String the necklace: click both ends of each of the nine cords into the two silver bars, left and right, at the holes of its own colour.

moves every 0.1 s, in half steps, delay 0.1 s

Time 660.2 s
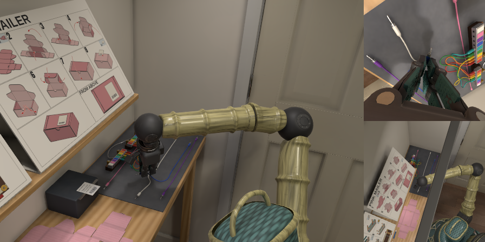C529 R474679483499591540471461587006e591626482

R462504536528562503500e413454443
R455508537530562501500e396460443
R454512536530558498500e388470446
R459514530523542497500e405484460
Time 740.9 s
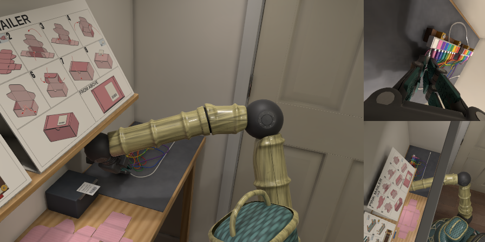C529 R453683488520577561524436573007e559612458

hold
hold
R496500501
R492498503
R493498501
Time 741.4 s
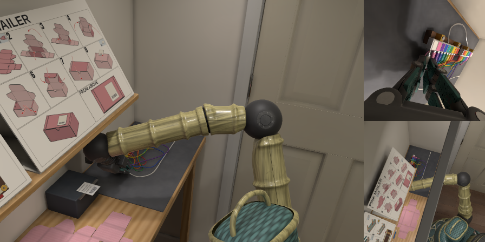C529 R453683488520577561524436573007e559613458

R500500500500500500506
hold
hold
R500498500
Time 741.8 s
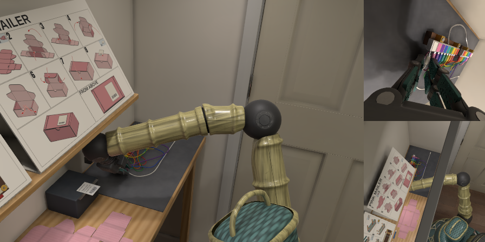C529 R453683488520577561523436573013e558613458

R503498500e504502507
R516500496e517500505
R528502491e527496501
R524500490e523496500
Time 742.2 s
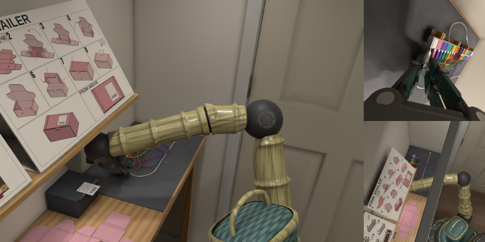C529 R455683488520577561524436573013e560613458

hold
R501500499
R500500500500500500487
hold
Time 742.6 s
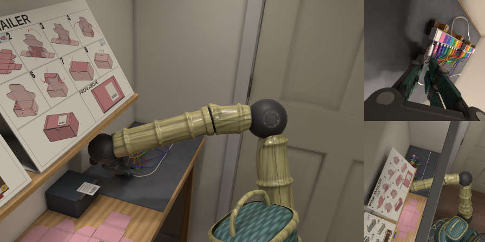C529 R457683487520577561524436573013e563612458

hold
hold
hold
R494500500
R489500503
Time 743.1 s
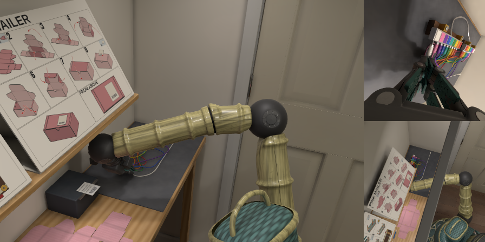C529 R457683487520577561524436573001e562612458

R486500503
R484500504
R483498506
R483500506
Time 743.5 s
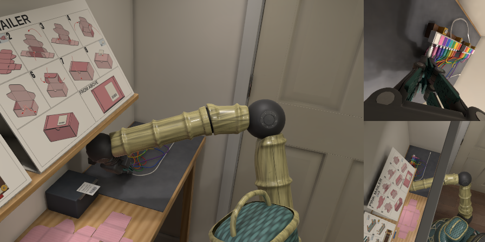C529 R456683487521577561524436573001e560612458

R483500506
hold
hold
hold
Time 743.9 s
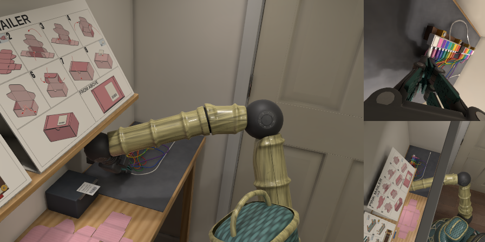C529 R455683488521577561524436573001e559613458

R496502501
R499502501500498503515
R500500500
hold
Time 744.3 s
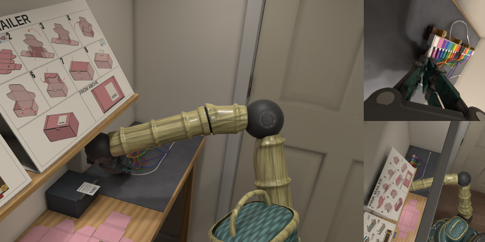C529 R455684488520577560524436573012e560612458

hold
R500498500
R501488499
R501476499501500501533
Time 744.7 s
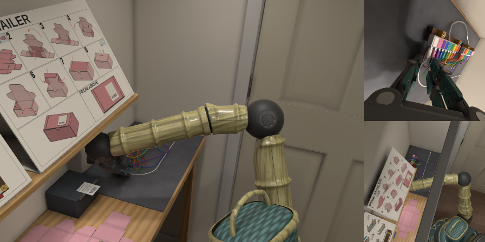C529 R455683488520577561524436573021e560612458

R504468499e508496497
R506470497e510498498
R504482499
hold
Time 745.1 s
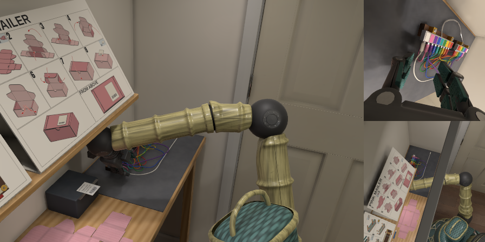C529 R456677487519577561524436573054e563611457

hold
hold
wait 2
R524492504503502497500
R551486511504506496500
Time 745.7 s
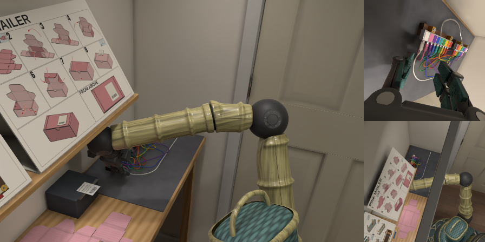C529 R457676488520576562524435572054e564611456

R579478519507512496500e558490495
R596478527507520496500e568492496
R601480540506528500500e566496501
R592484554501536504500e555502506
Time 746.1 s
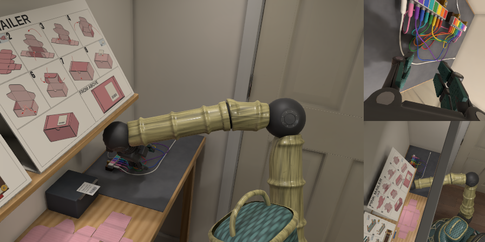C529 R474672492528573562530432567054e574609456

R566498573493548510500e527510524
R540508582489556517500e499518535
R522522583489562520500e483522540
R519524578492562520500e481524540
